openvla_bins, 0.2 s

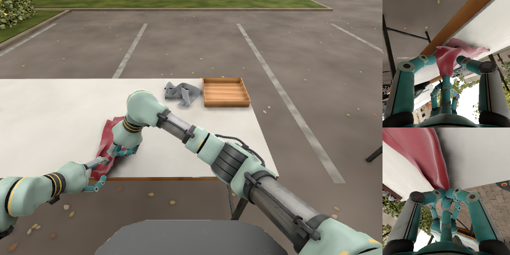R -251 85 622, -51 60 61, 35 80 -49, 2, tips 0 -9 144, 7 4 144, -8 5 145. L -315 143 618, 26 -3 97, -94 -24 24, 47, tips 0 32 147, 28 -16 146, -27 -16 146. Base. Head 0 45. Camera 1398, 0 -71 -71

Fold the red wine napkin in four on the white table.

129 128 121 128 124 133 0 128 128 128 128 128 128 128 128 128 128 128 128 128 128 128 86 128 128 128 128 128 128 128 128 128 128 128 128 128 128
